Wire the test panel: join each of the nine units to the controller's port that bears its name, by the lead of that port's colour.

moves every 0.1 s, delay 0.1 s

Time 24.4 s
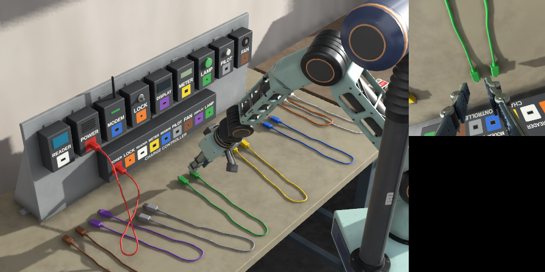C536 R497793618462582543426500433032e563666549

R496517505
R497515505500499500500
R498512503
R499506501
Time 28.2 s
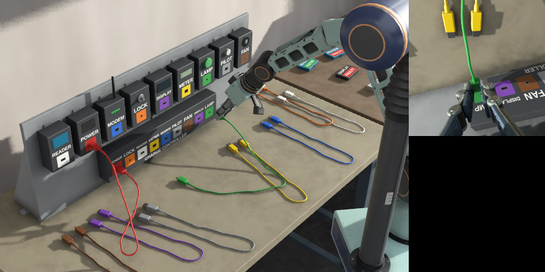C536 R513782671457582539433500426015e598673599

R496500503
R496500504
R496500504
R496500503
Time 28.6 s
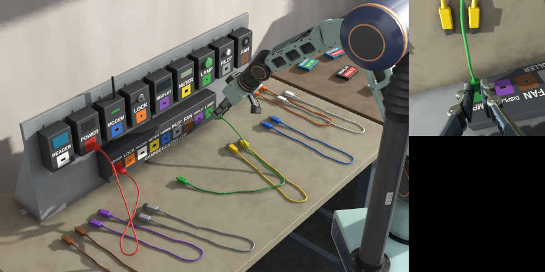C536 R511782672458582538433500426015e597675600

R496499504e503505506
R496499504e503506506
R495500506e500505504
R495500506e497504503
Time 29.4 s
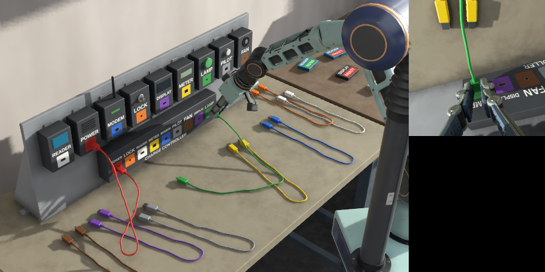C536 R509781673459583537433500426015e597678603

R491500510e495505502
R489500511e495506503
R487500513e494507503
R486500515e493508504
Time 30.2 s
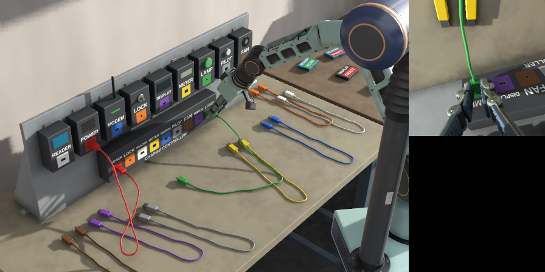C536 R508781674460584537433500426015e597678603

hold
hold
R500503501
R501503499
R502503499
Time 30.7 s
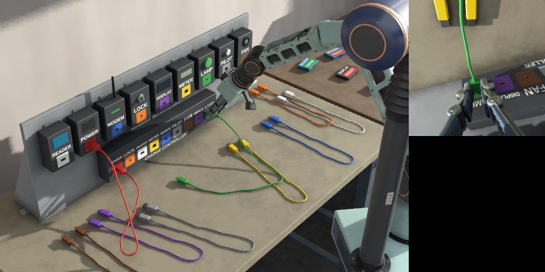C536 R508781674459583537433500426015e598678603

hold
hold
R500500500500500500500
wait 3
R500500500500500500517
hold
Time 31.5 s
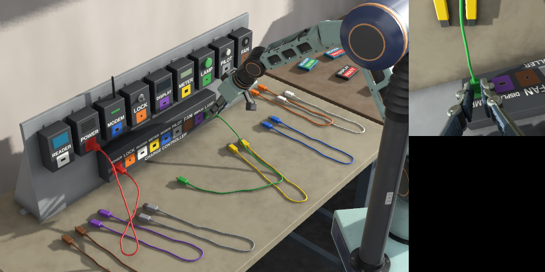C536 R508782674459583537433500426016e597678603

hold
hold
hold
hold
R502498498
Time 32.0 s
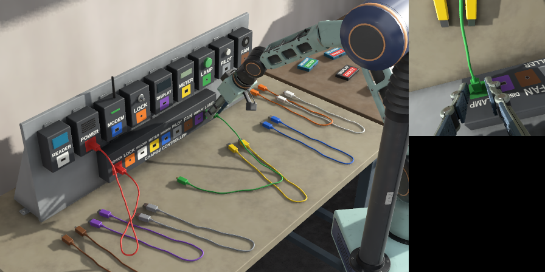C536 R508782674459583537433500426032e597678603

R507492494499500499500
R511486488
R511485483
R505489477500499500500
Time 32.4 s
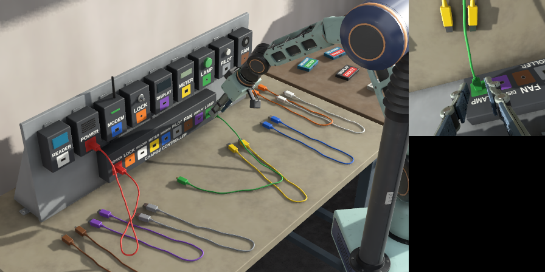C536 R512777669459584537433500426032e601672599

R496497468500498500500
R488504460500497500500
R483507454500497500500
R483508451500497500500
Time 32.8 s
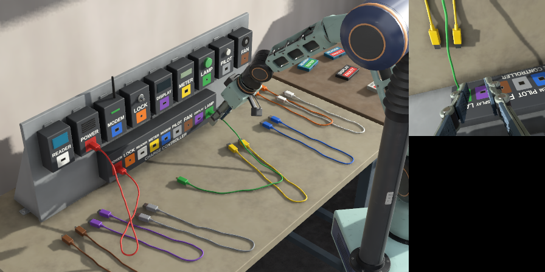C536 R508777653458583536436500423032e596665589

R483508450500497501500
R483507450500497501500
R483507450500497500500
R483507451500497500500
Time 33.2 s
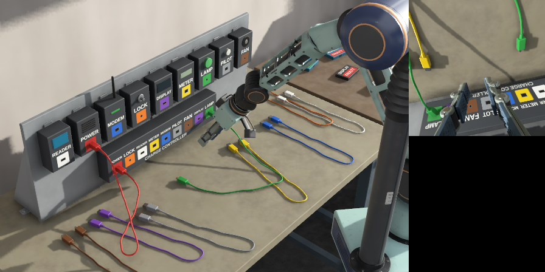C536 R502780631455583534440500420032e586660574

R484508451500497500500
R484509456500497500500
R482511466
R483514480500498500500
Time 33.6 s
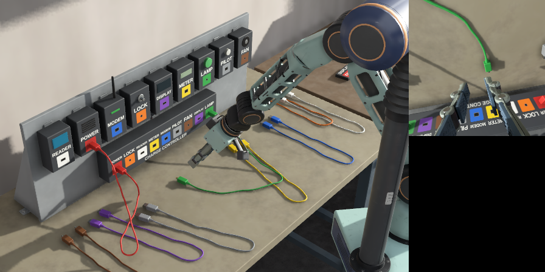C536 R495784612454582533442500418032e575659558

R485514495
R489511503
R495506503
R499501501
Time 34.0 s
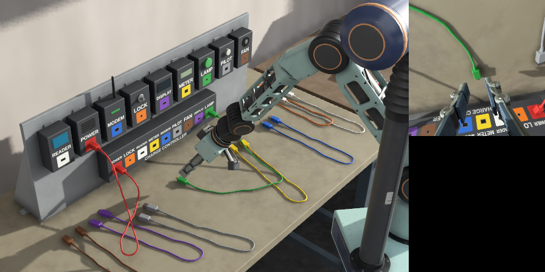C536 R490789611453582532444500417032e569663557

hold
R500500500
R499503500
R497508501
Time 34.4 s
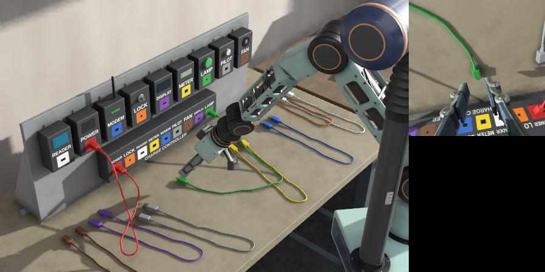C536 R490789611453582532444500417032e569663557

R495513503
R494516504
R495516503500499501500
R496514502
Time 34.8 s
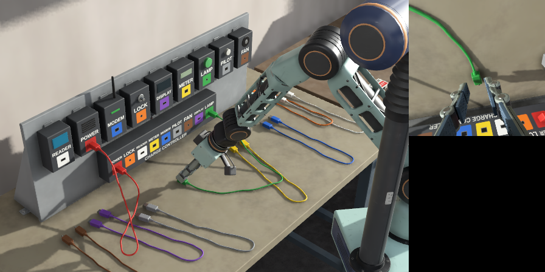C536 R488797613453582532444500417032e564668558

R498510502
hold
R500501500
hold
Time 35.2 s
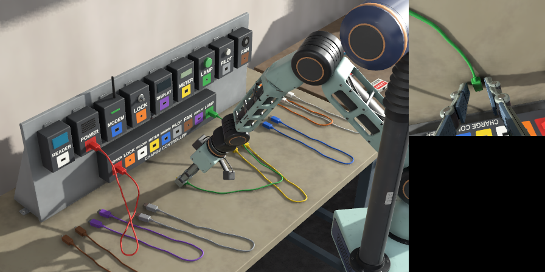C536 R487798613452582532444500417032e561670558

hold
R500500500500500500468
hold
hold
hold
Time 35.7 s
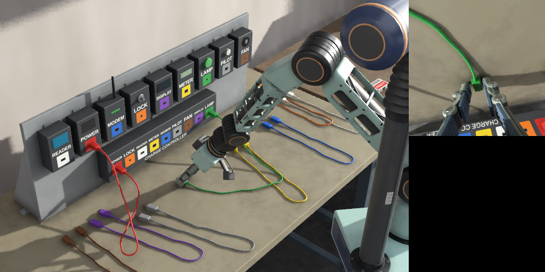C536 R487798613452582532444500417016e561670558

hold
hold
hold
hold
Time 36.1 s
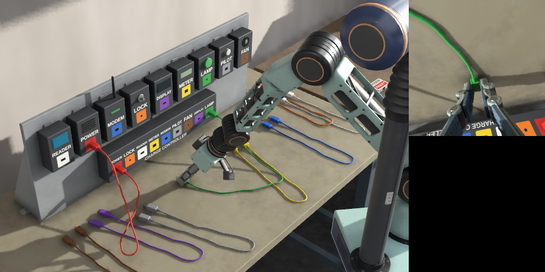C536 R487798613452582532444500417015e561670558

R503490499
R506480499
R512471507500501500500
R516468518500502500500
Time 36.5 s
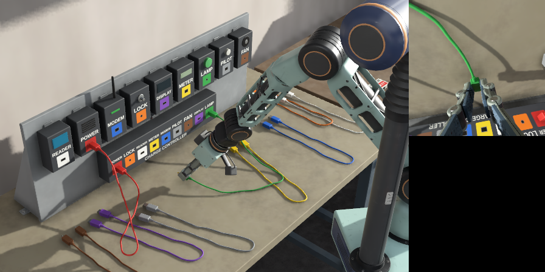C536 R491789615452582533443500418015e568665559

R518468528500502499500
R519470535500503499500
R519470539500503500500
R520471537500503500500e541496531
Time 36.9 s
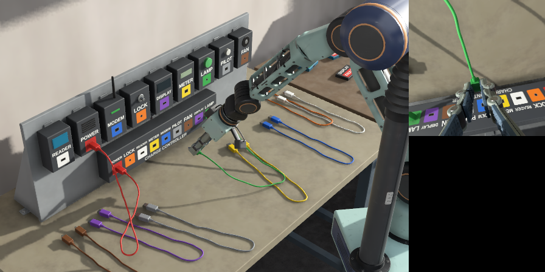C536 R498777628455582534440501420015e585659572

R520470538500503501500e539497526
R520471538500503501500
R519471538500503500500
R520471539500503500500
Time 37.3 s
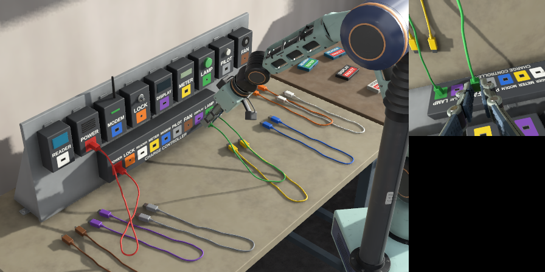C536 R507762647456582537436500423015e600658581

R520471538500503500500
R518472537500503500500
R512476534500503500500
R505484530
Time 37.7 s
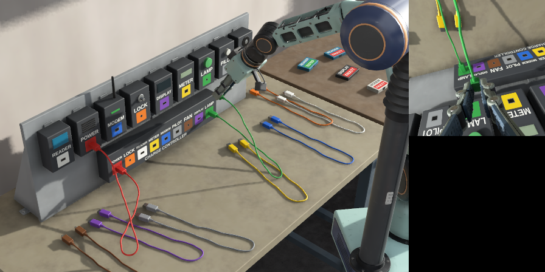C536 R513752661457582538434500425015e608660587

R497493524501501500500
R491500516
R493502507
R498501502
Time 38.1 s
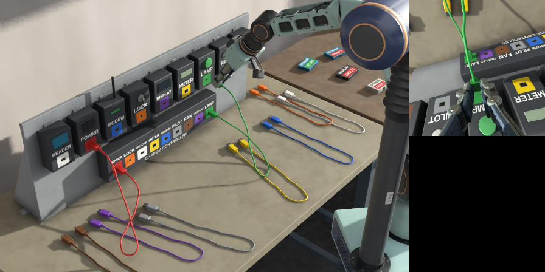C536 R510751668458582538433500426015e606663591

R500499500
hold
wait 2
R499500500
R497500501
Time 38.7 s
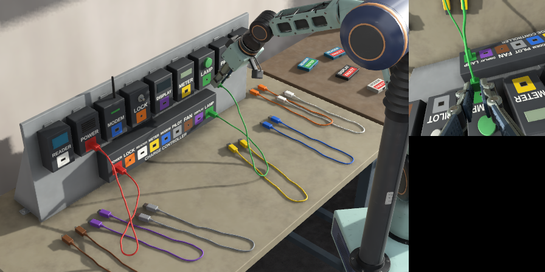C536 R510750668458582539433501426015e606663591

R496500503499500501500
R496500504
R496500504
R495500503
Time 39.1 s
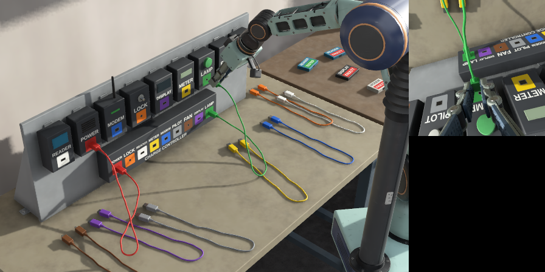C536 R509750670457582538433499426015e605665593

R496500504
R496499504
R495501505
R494501506501500500500
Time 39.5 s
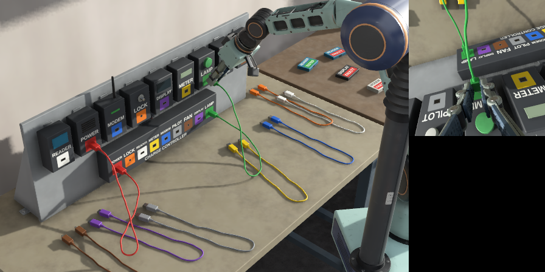C536 R507750671457582537433499426015e604666594

R494501506
R492501508
R491501509
R490501510
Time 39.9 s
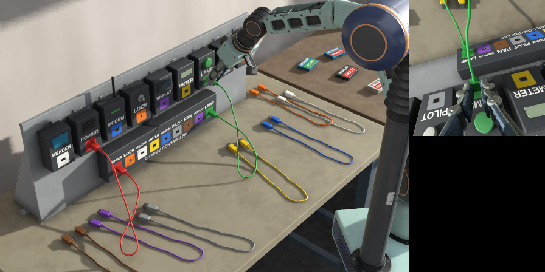C536 R507750671458583537433500426015e603668595

R488501511
R487501513
R498502502500500500500
hold
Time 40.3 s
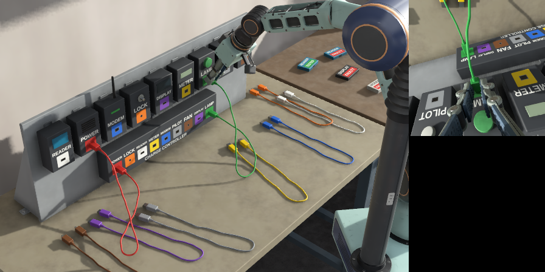C536 R506750672459583537433500426015e602668595

hold
hold
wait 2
R498502502
R500502500
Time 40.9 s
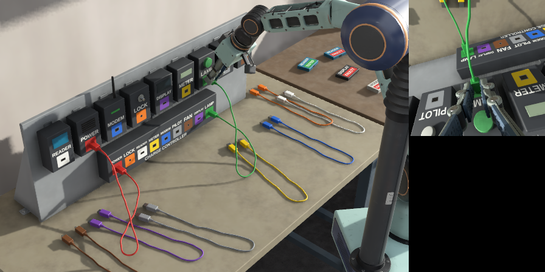C536 R506750672459584537433500426015e602668595

R501502499
R502502498
hold
hold
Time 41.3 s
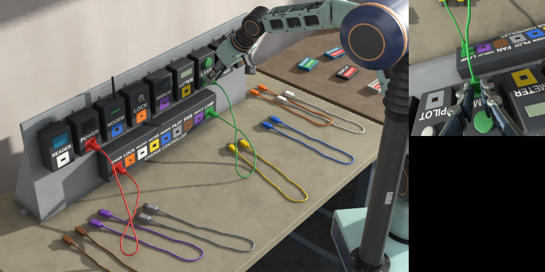C536 R506750672458583537433500426015e603667595

R500500500500500500500
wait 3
R500500500500500500517
hold
hold
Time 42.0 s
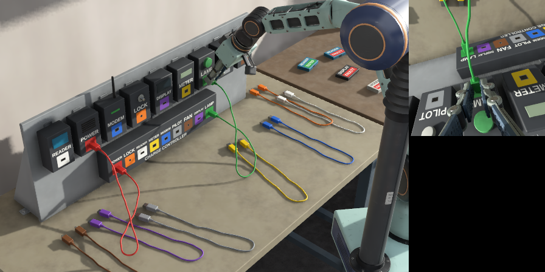C536 R506750672458583537433500426027e603667595

hold
hold
hold
R502497498499500499500
R508490493
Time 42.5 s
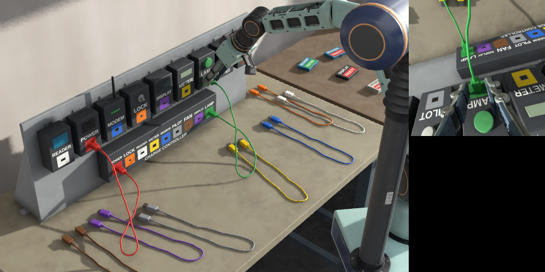C536 R506750672458583537433500426032e603667594

R514483487
R520480481500502500500
R522486476501503501500
R523502472504504503500
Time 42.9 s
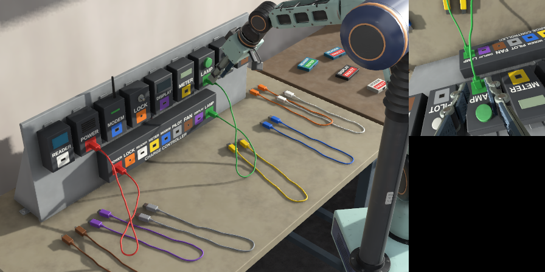C536 R513743666459583538432500427032e609658585

R522516471506505505500
R518521474506505506500
R515520477505504505500
R515520477503503503500
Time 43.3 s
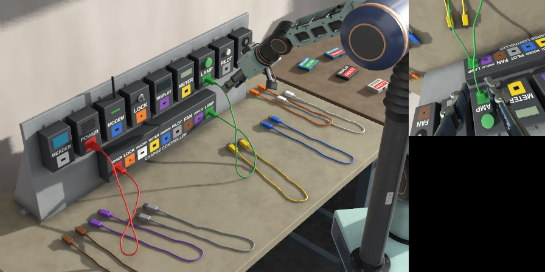C536 R523750653455575549426500432032e609650569

R518522472500504501500
R522526468496505498500
R524529467494506495500
R524529468493507494500
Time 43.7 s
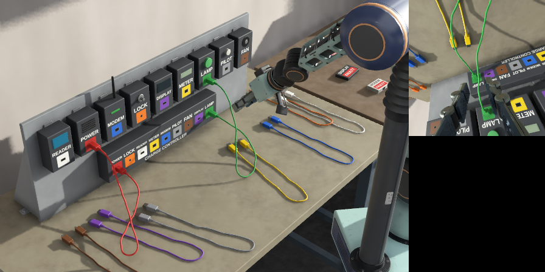C536 R531759641458576550423499437032e604647557

R518524472494505495500
R513517482496503496500
R507510491497502497500
R502504496
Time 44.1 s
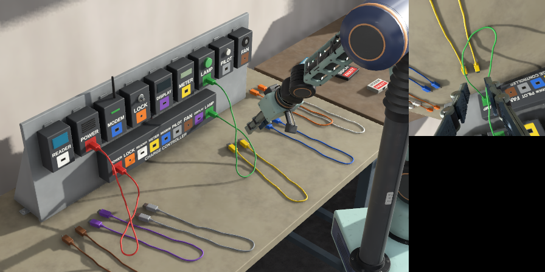C536 R539768632467582547419500442032e602647554

hold
hold
R496506506
R492514512
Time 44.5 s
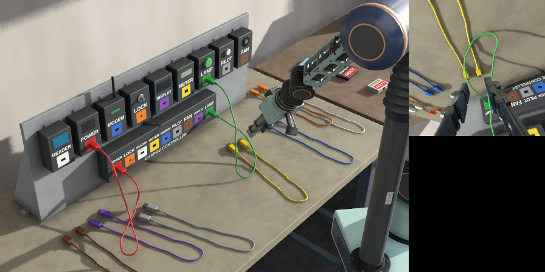C536 R539769631468583546418500442032e601647555

R486523518500501500500
R483528523
R481530526501501501500
R481531528
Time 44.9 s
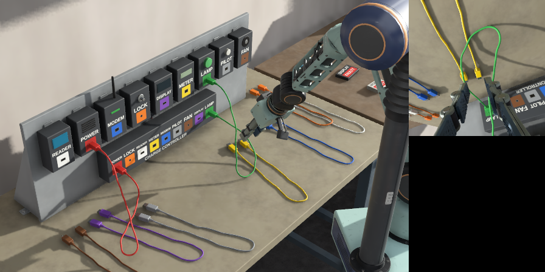C536 R532779639468583546418500443032e586655563

R482530524e461528515
R486527520501501500500e466526511
R490523513e473522507
R494519509e479518504
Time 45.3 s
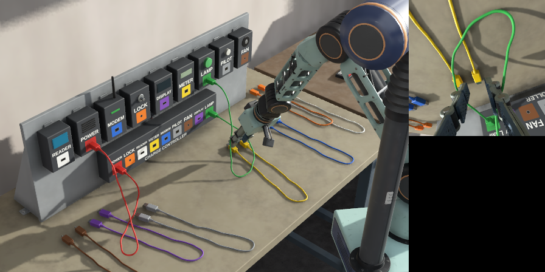C536 R525792649469582547417500444032e572666569

R496516506e483515502
R497513504
R498508502
hold
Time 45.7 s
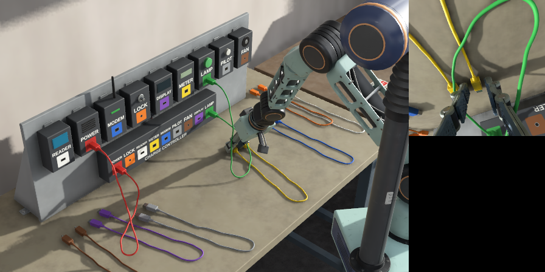C536 R524798651468582548417500444032e567671570

hold
hold
R500502500500500500490
R500502500500500500490
R500502500500500500490
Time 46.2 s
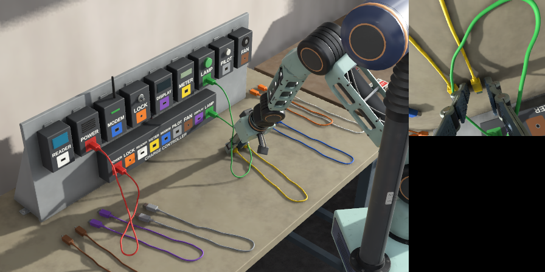C536 R524799651468582548417500444025e566671569

R500502500500500500490
R500502500499500500490
R500501500499500500483
hold
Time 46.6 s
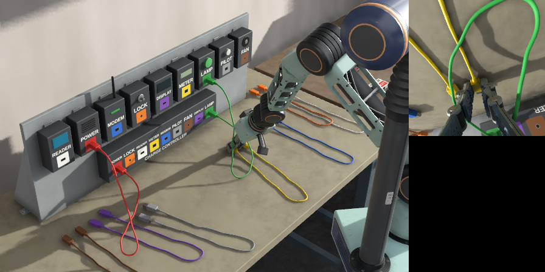C536 R524799651468582547417500444015e567671570

hold
hold
hold
R502492497
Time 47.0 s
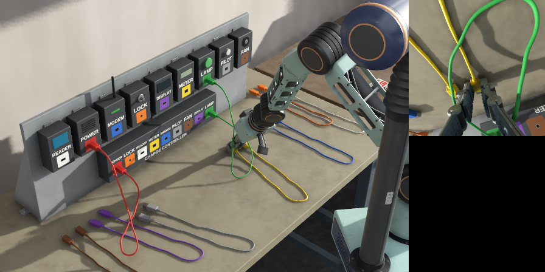C536 R524799651468582547417500444015e567671570

R505481493
R510469486500499500500
R515464478
R518463471500498500500
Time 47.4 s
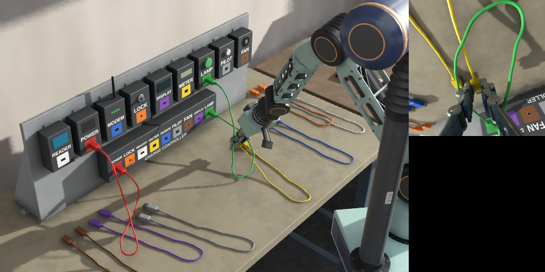C536 R529785644467582547418500443015e577660565

R519465468
R511469469500497500500
R498475471500496499500
R479485476500496499500
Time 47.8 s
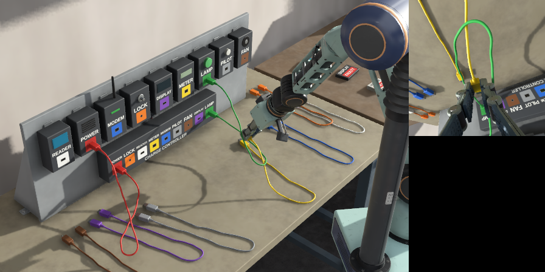C536 R531772631465582546420501439015e593650555

R463494482499495500500
R452500486499495500500
R449502488500495500500
R447503487500495500500
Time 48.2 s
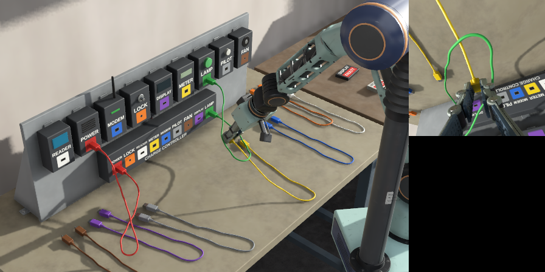C536 R510772624463582543425501434015e588652556

R448503488500495501500e478513510
R450503490500495501500e479514511
R449504491500495501500e477516510
R453507494501495501500e477518511
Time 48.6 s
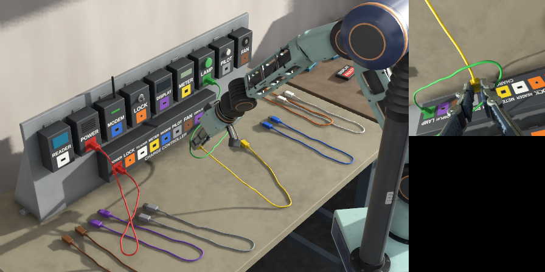C536 R488774619460582540430500429015e578658561

R460511501501496501500e478520512
R468515510500497501500e479522516
R475518517
R481514518
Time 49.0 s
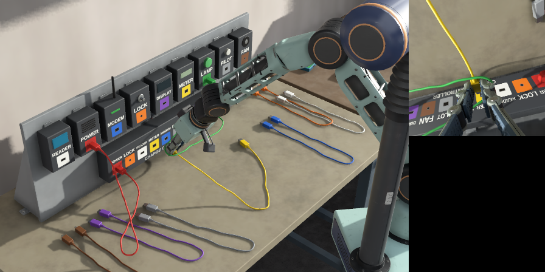C536 R476780623458582539432500426015e569668568

R486507513
R492502507
hold
R500501500500499500500
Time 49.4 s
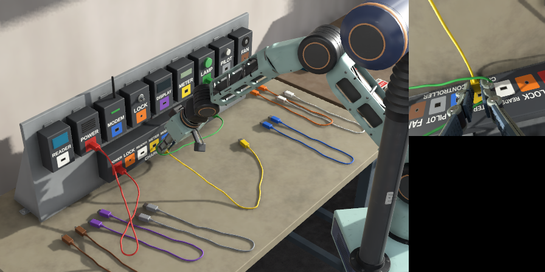C536 R472782627458582539432500426015e566672571

hold
hold
R500500499
hold
R499499500
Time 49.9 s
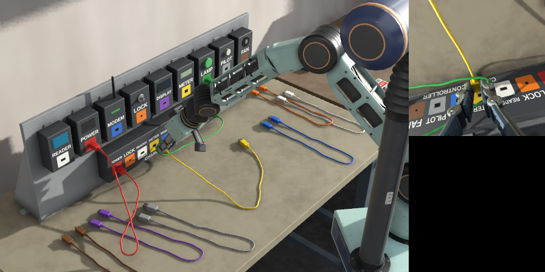C536 R472782627457582538433500426015e567672572

R497499502
R496500503
R496500504
R496500504
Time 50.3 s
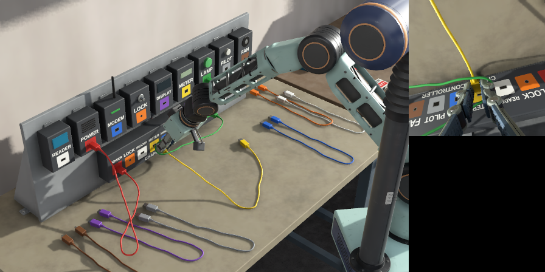C536 R471782628458582538433500426015e566673573

R495500504
R495501505
R495501506
R495501506
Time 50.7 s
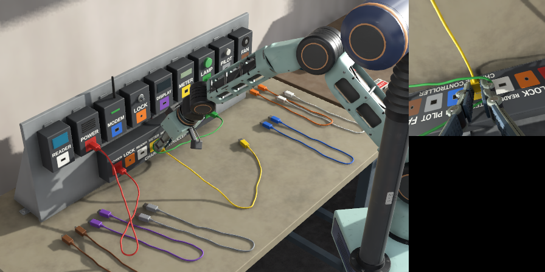C536 R469782629458582538433500426015e566674574

R494501507
R493501508
R492501508
R492501508
